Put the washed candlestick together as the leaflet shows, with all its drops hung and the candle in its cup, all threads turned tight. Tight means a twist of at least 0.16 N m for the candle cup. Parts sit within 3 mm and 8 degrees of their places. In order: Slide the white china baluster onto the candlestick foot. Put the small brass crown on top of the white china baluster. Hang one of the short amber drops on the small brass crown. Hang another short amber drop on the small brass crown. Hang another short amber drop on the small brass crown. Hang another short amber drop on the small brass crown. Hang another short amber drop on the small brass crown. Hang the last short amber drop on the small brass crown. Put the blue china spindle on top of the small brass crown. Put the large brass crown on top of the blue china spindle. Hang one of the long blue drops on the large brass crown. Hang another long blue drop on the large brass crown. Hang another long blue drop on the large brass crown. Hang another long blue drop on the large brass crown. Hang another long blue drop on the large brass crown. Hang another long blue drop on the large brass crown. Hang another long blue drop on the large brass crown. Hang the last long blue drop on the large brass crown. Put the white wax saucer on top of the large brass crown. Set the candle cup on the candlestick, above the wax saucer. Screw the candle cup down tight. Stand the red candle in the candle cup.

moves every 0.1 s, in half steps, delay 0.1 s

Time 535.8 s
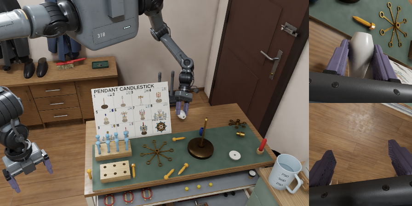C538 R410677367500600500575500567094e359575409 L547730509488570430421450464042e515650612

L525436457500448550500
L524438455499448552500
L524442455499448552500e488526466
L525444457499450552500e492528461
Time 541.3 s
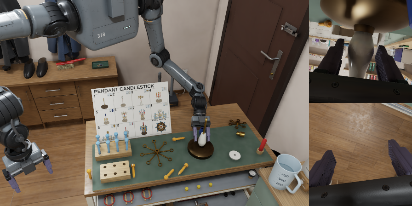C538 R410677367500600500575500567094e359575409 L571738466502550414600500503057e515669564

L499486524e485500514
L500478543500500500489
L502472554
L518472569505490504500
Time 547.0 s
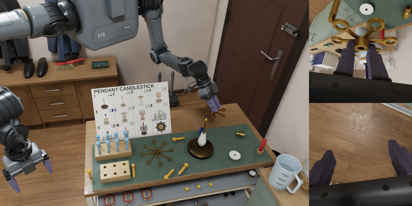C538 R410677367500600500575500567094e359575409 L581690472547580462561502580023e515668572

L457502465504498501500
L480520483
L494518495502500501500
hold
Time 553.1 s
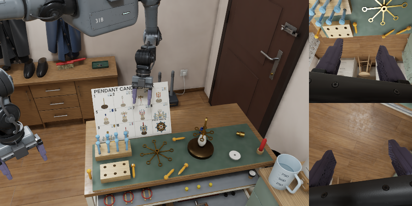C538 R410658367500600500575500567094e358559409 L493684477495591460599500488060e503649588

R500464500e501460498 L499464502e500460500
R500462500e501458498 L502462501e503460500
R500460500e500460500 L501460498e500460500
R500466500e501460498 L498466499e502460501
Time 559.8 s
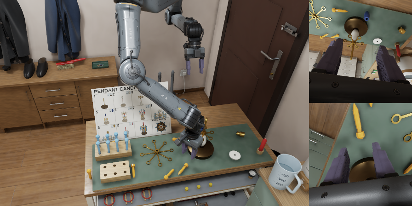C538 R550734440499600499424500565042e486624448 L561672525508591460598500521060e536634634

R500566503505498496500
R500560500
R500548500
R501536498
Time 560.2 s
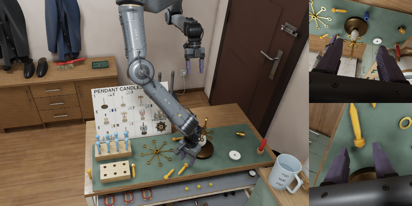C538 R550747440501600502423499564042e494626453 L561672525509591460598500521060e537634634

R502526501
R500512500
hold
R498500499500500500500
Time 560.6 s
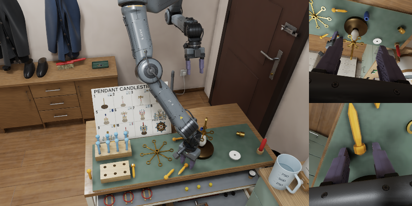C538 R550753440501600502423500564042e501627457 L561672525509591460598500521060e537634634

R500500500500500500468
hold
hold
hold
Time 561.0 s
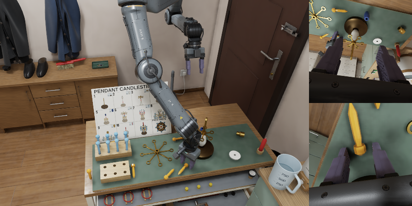C538 R550753440501600502423500564041e501627456 L561672525508591460598500521060e536634634

hold
hold
hold
hold
R500484500
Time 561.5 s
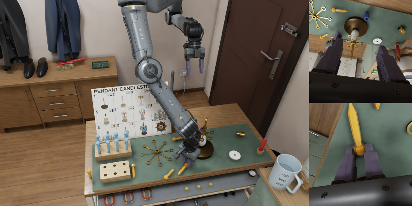C538 R550753440501600502423500564019e501627456 L561672525508591460598500521060e536634634

R497466500
R490448503501500498500
R486434512501502496500
R480422523501508488500
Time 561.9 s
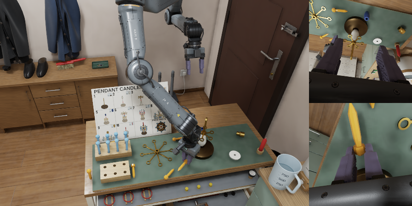C538 R549744441502600502423500564019e492626452 L561672525508591460598500521060e536634634

R480414533500512480500
R489408544500522467500
R504402558502532454500
R515406566506536442500
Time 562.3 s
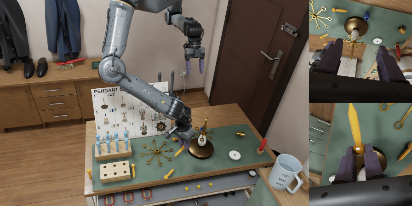C538 R546724449521598499434515574019e467620446 L561672525508591460598500521060e536634634

R526418565510536437500
R533430560514536435500
R538440556518534433500
R540448553521532433500
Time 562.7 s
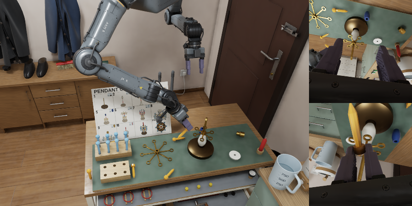C538 R551707463561579496467530590019e445614451 L561672525508591460598500521060e536634634

R543454550524530433500
R548464546526526432500
R553474543528522433500
R562488537527516438500
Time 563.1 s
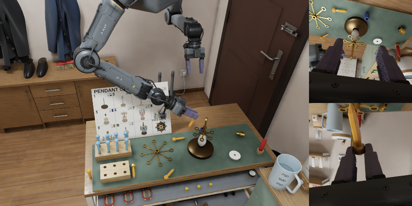C538 R561698473591541492500520598019e439620467 L561672525508591460598500521060e536634634

R569504528526510442500
R562516514519504459500
R543524500510502480500
R520520493
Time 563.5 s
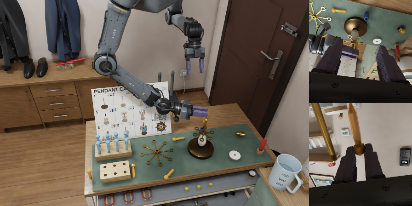C538 R575700478599507489511501599019e454633484 L562672525509591461598500521060e537634634

hold
hold
hold
R497514500499500504500
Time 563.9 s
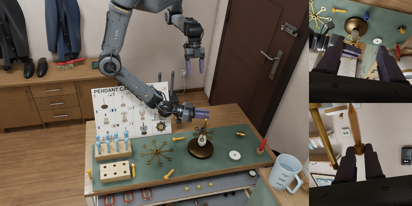C538 R576701477599507489511500599019e458634485 L561672525508591460598500521060e536634634

R496528499498500506500
R496532499
R500536500
R501552498
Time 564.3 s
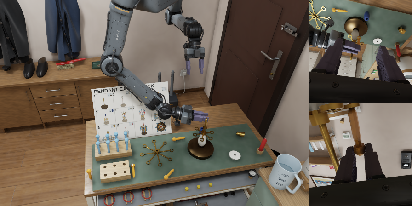C538 R576708477599509489511501599019e462636486 L561672525508591460598500521060e536634634

R501564498
R500552500
R500532500
R500516500
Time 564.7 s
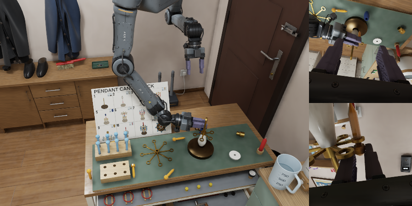C538 R576719477599509489511501599019e473638490 L561672525509591460598500521060e537634634

R500504500
hold
hold
R500500500500500500515
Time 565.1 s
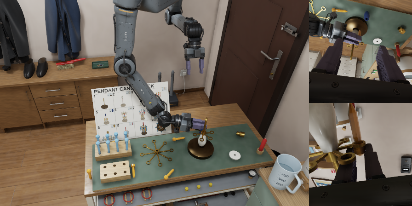C538 R576720477599509489511501599019e474638490 L561672525508591460598500521060e536634634

hold
hold
hold
R498498499
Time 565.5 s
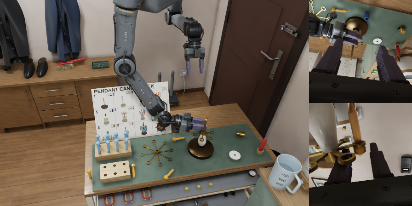C538 R576720477599509489511501599034e474638490 L561672525508591460598500521060e536634634

R489488502
R478476503500500500508
R464466505500500503500
R458462503501500506500
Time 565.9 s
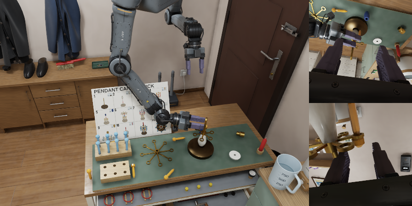C538 R572716478599510489511501599042e469638489 L561672525508591460598500521060e536634634

R459478501497498520500
R465498503494498538500
R465512503493496550500
R464522505494494558500
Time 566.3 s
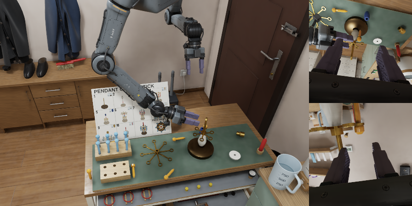C538 R564713478595530489509506599042e452632483 L561672525508591460598500521060e536634634

R462528504492492564500
R460532503493490565500e491480456
R458534503495490566500e507488458
R458534503496488568500
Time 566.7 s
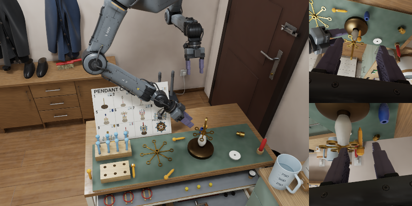C538 R555719479571570493498513599042e445626474 L561672525508591460598500521060e536634634

R454536505498486569500
R450536503499486567500
R448538503500484566500
R445536503503486562500
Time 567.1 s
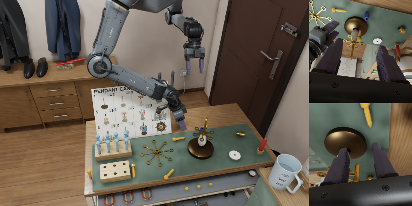C538 R544726481529596497481509598042e451627468 L561672525508591460598500521060e537633634

R450528503503490545500
R459522504504494528500
R475516503502498514500
R493506502
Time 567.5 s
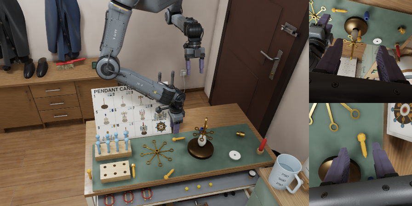C538 R534732481500600500473500596042e459632473 L561672525508591460598500521060e537633634

hold
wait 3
R502500501
hold
hold
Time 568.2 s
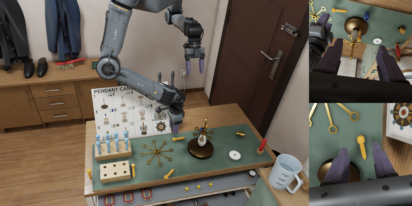C538 R534732482500600500473500596042e459632473 L561672525508591460598500521060e537633634

hold
R500520500
R500540500500498500500
R501556498
R501568498
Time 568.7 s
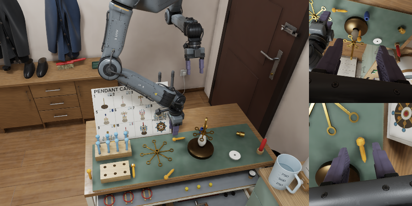C538 R534737482499600500473500596042e461632473 L561672525508591460598500521060e537633634

R501564498
R500550500
R500536500
R498526499
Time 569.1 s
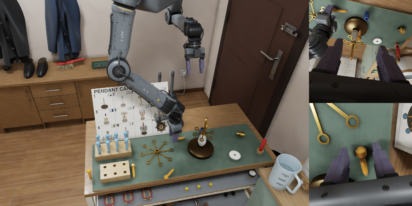C538 R534750481499600500472500596042e469635474 L561672525509591460598500521060e537633634

R500512500
R500502500
hold
R498500499499500502468
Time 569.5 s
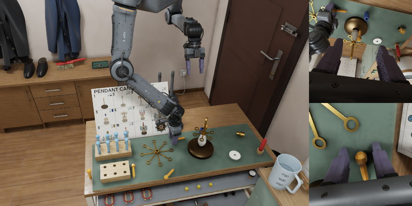C538 R535754481500600500472500596042e472635475 L561672525508591460598500521060e537633634

hold
hold
hold
hold
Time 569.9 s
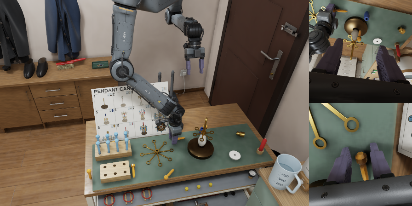C538 R534754481499600499472500596021e472635475 L561672525508591460598500521060e537633634

hold
hold
hold
R500480500
R502460501501498498500
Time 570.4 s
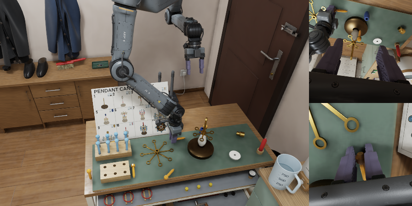C538 R534753481499600499472500596019e472635475 L561672525508591460598500521060e537633634

R506446499502484491500
R512438497501470486500
R518438496500454477500
R525444497496440469500
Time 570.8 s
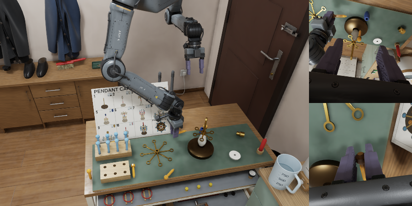C538 R536741481507600500457503590019e464632470 L561672525508591460598500521060e536633634

R527448498493436467500
R528452496489436464500
R528456496485436464500
R525458497482438464500
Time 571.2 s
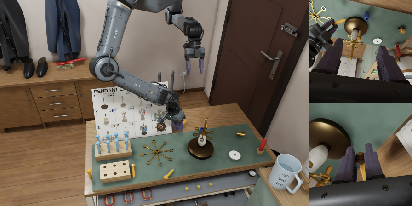C538 R542729480532595503423524559019e458623456 L561672525508591460598500521060e536633634

R525460497477442465500
R526462495472444464500
R528462496469444461500
R525462497466446462500
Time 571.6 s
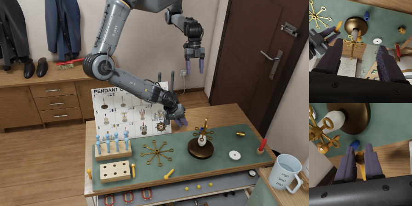C538 R548721479554584505417553514019e456617447 L561672525508591460598500521060e536633634

R524462495461450463500
R525464497459452461500
R525466497456456462500
R524466495452458461500
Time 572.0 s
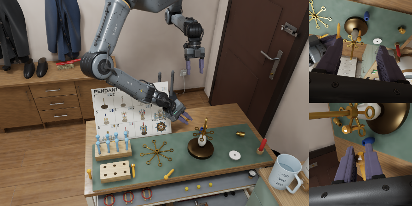C538 R553712478574567507439571466019e455614444 L561672525508591460598500521060e536633634

R522466497450462460500
R524468495450466460500
R524470495446470462500
R522470494445472461500
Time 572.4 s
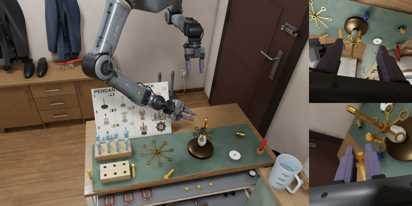C538 R559705477589546508475563427019e456615445 L561672525508591460598500521060e537633634

R521474496443476459500
R521478496440482460500
R520484497442486461500
R518492496445490463500
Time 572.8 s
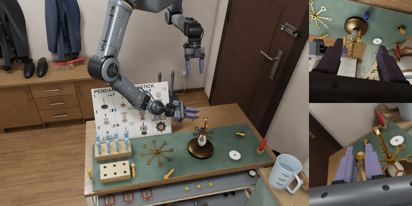C538 R563699476597521509503527404019e460620449 L561672525508591460598500521060e537633634

R514508498461494473500
R507522500478498486500
R503516500491500496500
hold
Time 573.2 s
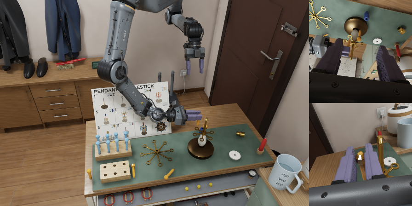C538 R566702476599507510510500400019e466627457 L561672525509591460598500521060e537633634

R500500497500500500500
hold
hold
R500512500
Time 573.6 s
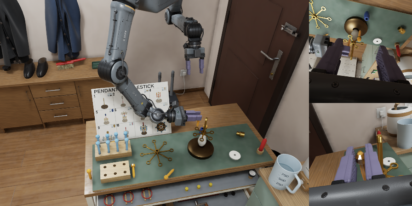C538 R566702476599507510510500400019e466628458 L561672525508591460598500521060e537633634

R500526500499500502500
R499532502
R500538500
R501552498
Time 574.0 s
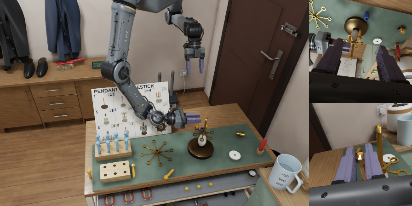C538 R565707476599507510510499400019e468630462 L561672525508591460598500521060e537633634

R503562500
R502550501
R500532500
R498516499
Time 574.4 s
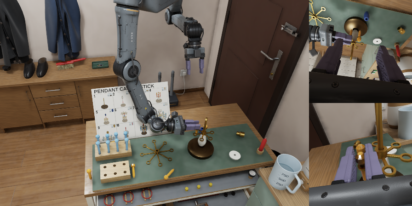C538 R566718476599507510510499400019e478636477 L561672525509591461598500521060e537633634

hold
R500500500
hold
hold
hold
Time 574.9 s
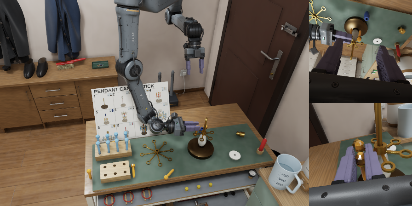C538 R566720476599507510510499400019e480637480 L561672525508591460598500521060e537633634

R500500500500500500515
hold
hold
hold
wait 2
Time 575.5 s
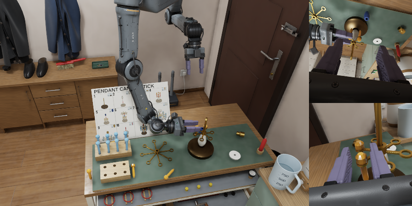C538 R566720476599507510510499400034e480637480 L561672525508591460598500521060e537633634

R488500499
R470498497
R450498493502500501508
R436498489505500504500
